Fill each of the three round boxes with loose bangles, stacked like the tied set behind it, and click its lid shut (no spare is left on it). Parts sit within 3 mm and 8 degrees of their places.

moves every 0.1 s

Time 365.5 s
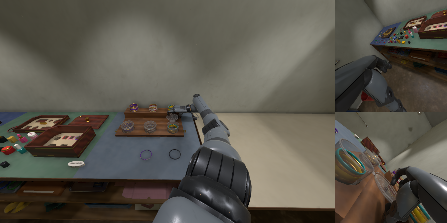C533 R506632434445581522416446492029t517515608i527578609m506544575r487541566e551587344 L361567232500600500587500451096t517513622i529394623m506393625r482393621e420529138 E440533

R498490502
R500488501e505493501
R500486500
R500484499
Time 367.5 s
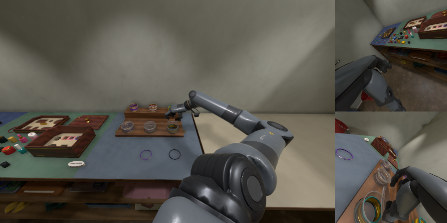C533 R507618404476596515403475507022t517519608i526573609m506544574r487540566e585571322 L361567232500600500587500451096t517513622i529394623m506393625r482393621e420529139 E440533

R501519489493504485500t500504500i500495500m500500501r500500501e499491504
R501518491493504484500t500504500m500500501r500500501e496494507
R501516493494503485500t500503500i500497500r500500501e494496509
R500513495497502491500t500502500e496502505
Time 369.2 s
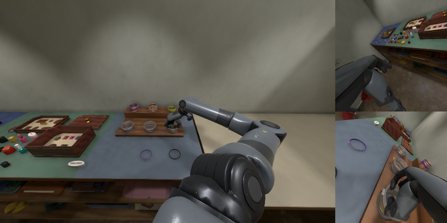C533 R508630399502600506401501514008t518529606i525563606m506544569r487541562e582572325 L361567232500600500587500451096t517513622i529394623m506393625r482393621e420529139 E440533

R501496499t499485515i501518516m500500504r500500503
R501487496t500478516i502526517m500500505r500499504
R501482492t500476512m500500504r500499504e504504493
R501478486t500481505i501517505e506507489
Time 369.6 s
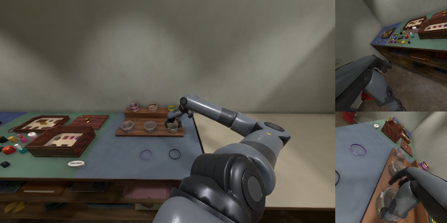C533 R508623396502600505401501515045t517505623i527589625m506544574r487540566e584573323 L361567232500600500587500451096t517513622i529394623m506393625r482393621e420529138 E440533

R500470480t500494501i501506501e506512486
R501469470t500499500i500501500e508514481
R500471463i500498500e508516478
R500476462e506519478
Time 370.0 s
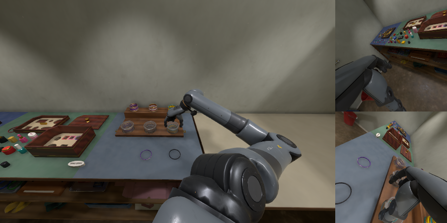C533 R508610383502600506401501515049t517502624i528591625m506544575r487540567e587578315 L361567232500600500587500451096t517513622i529394623m506393625r482393621e420529139 E440533

R500481465i500499500e504515481
R500486472e502513485
R500490479e498515490
R500495489e497511496
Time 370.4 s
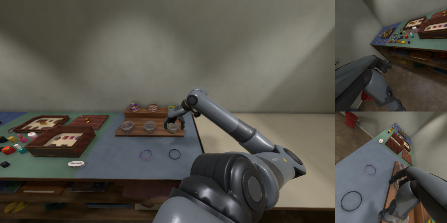C533 R508605372502600506401501515049t517502624i528590625m506544575r487540567e588585307 L361567232500600500587500451096t517513622i529394623m506393625r482393621e420529139 E440533

hold
hold
hold
hold
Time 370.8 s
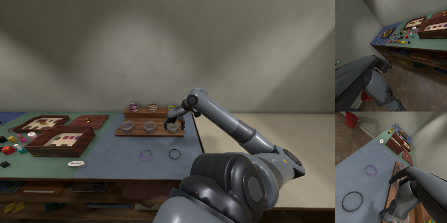C533 R508605372502600505401501515049t517502624i528590625m506544575r487540567e588586307 L361567232500600500587500451096t517513622i529394623m506393625r482393621e420529138 E440533

hold
hold
hold
hold
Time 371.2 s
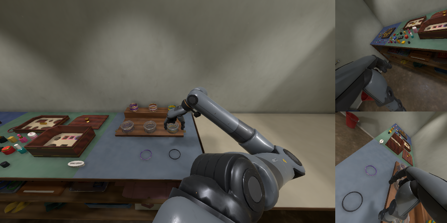C533 R508605372502600505401501514049t517502624i528590625m506544575r487540567e588586307 L361567232500600500587500451096t517513622i529394623m506393625r482393621e420529138 E440533

hold
hold
hold
hold
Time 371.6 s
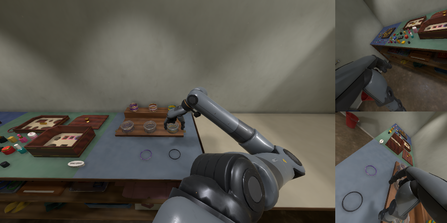C533 R508605372502600505401501514049t517502624i528590625m506544575r487540567e588586307 L361567232500600500587500451096t517513622i529394623m506393625r482393621e420529138 E440533

done
